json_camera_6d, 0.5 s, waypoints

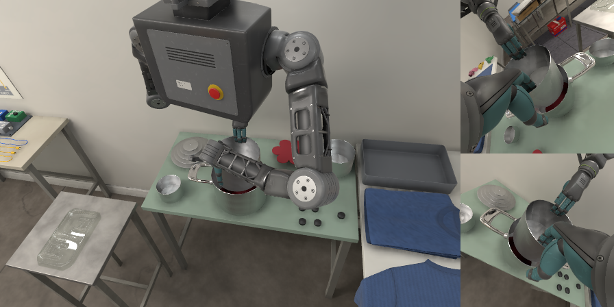R -24 88 1167, 7 79 61, 29 -61 74, 58, tips 15 11 124, 21 84 125, 4 83 125, -13 84 122. L 44 -85 1335, 13 62 77, 19 -78 59, 56, tips 15 -11 125, 21 -82 125, 4 -82 125, -13 -84 122. Base. Camera 1171, -11 -70 -71
{"right": {"position": [-0.024, 0.088, 1.167], "rotation": [-0.955, -0.124, 0.270, 0.288, -0.606, 0.741], "gripper": 0.058, "thumb": [0.015, 0.011, 0.124], "index": [0.021, 0.084, 0.125], "middle": [0.004, 0.083, 0.125], "ring": [-0.013, 0.084, 0.122]}, "left": {"position": [0.044, -0.085, 1.335], "rotation": [-0.973, -0.067, 0.223, 0.190, -0.783, 0.592], "gripper": 0.056, "thumb": [0.015, -0.011, 0.125], "index": [0.021, -0.082, 0.125], "middle": [0.004, -0.082, 0.125], "ring": [-0.013, -0.084, 0.122]}, "base": [0.000, 0.000, 0.000]}

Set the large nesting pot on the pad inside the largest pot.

{"right": {"position": [-0.016, 0.163, 1.234], "rotation": [-0.954, -0.131, 0.270, 0.293, -0.606, 0.739], "gripper": 0.042, "thumb": [0.015, 0.011, 0.125], "index": [0.021, 0.072, 0.124], "middle": [0.004, 0.077, 0.124], "ring": [-0.012, 0.074, 0.121]}, "left": {"position": [0.057, -0.020, 1.410], "rotation": [-0.976, -0.051, 0.214, 0.168, -0.801, 0.574], "gripper": 0.042, "thumb": [0.015, -0.011, 0.125], "index": [0.021, -0.072, 0.124], "middle": [0.004, -0.077, 0.124], "ring": [-0.012, -0.073, 0.120]}, "base": [0.000, 0.000, 0.000]}
